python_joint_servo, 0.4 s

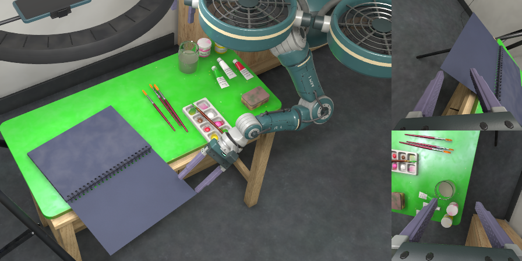R joints 91 15 -75 85 -87 98 22, 351 -8 779, -1 15 -99, 76 -64 -10, 80. L joints -36 4 48 126 19 -50 -114, 198 493 607, 56 54 -63, 77 -7 63, 55. Torso joints 314. Camera 53 1332 1917, 10 -61 -78, -97 -22 5
right.servo_j([1.588, 0.255, -1.304, 1.489, -1.516, 1.705, 0.379])
right.gripper.move(0.080)
left.servo_j([-0.635, 0.069, 0.830, 2.202, 0.335, -0.879, -1.985])
left.gripper.move(0.055)
torso.move(0.314)

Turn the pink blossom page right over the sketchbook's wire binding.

right.servo_j([1.591, 0.254, -1.303, 1.486, -1.514, 1.707, 0.378])
left.servo_j([-0.912, 0.151, 1.018, 2.268, 0.650, -0.916, -2.064])
left.gripper.move(0.080)
torso.move(0.313)
